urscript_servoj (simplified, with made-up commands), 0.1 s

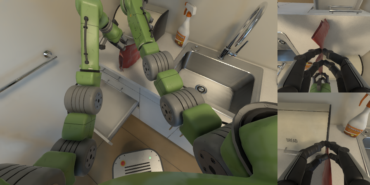R joints -11 65 18 33 116 97 -77, 837 -197 1101, 60 -45 -66, -61 -80 0, 0, tips 19 -2 147, 18 7 149, -18 20 144, -18 6 142. L joints -15 30 67 36 62 -131 -66, 658 -19 1096, 38 -36 -85, 71 71 2, 0, tips 19 2 147, 18 -13 148, -18 -4 148, -18 5 148. Torso joints 636. Camera 105 -12 1469, 53 -10 -84, -17 -98 0
right: servoj([-0.1878, 1.1341, 0.3203, 0.5747, 2.0291, 1.6901, -1.3383])
right: rq_move(255)
right: set_thumb([0.019, -0.002, 0.147])
right: set_index([0.018, 0.007, 0.149])
right: set_middle([-0.018, 0.020, 0.144])
right: set_ring([-0.018, 0.006, 0.142])
left: servoj([-0.2607, 0.5209, 1.1747, 0.6202, 1.0835, -2.2812, -1.1451])
left: rq_move(255)
left: set_thumb([0.019, 0.002, 0.147])
left: set_index([0.018, -0.013, 0.148])
left: set_middle([-0.018, -0.004, 0.148])
left: set_ring([-0.018, 0.005, 0.148])
set_torso([0.636])

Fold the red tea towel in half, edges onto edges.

right: rq_move(254)
right: set_thumb([0.019, 0.032, 0.122])
right: set_index([0.018, -0.044, 0.107])
right: set_middle([-0.018, -0.019, 0.122])
right: set_ring([-0.018, 0.038, 0.113])
left: set_thumb([0.019, -0.016, 0.137])
left: set_index([0.018, 0.014, 0.133])
left: set_middle([-0.018, 0.023, 0.132])
left: set_ring([-0.018, -0.022, 0.132])
